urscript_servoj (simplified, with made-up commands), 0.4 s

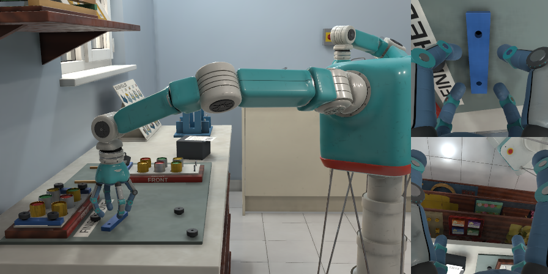R joints 80 81 -42 138 119 -101 -9, 280 -266 258, 0 0 -100, 0 100 0, 126, tips 0 -73 123, 72 0 123, 0 72 123, -72 0 123. L joints 69 86 -96 55 -63 68 -129, 422 689 45, 0 0 -100, -30 -96 0, 54, tips 0 34 123, 34 0 123, 0 -33 123, -33 0 123. Torso joints 399. Base. Camera -507 1372 457, 65 -73 -20, -75 -66 -2
right: servoj([1.4035, 1.4120, -0.7319, 2.4085, 2.0848, -1.7676, -0.1657])
right: rq_move(0)
right: set_thumb([0.000, -0.073, 0.123])
right: set_index([0.072, 0.000, 0.123])
right: set_middle([0.000, 0.072, 0.123])
right: set_ring([-0.072, 0.000, 0.123])
left: servoj([1.1982, 1.5003, -1.6687, 0.9677, -1.0956, 1.1828, -2.2564])
left: rq_move(146)
left: set_thumb([0.000, 0.034, 0.123])
left: set_index([0.034, 0.000, 0.123])
left: set_middle([0.000, -0.033, 0.123])
left: set_ring([-0.033, 0.000, 0.123])
set_torso([0.399])
set_base([0.000, 0.000, 0.0000])

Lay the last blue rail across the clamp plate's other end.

left: servoj([1.1526, 1.4674, -1.6641, 0.9385, -1.0786, 1.1452, -2.2715])
left: set_middle([0.000, -0.034, 0.124])
left: set_ring([-0.034, 0.000, 0.124])
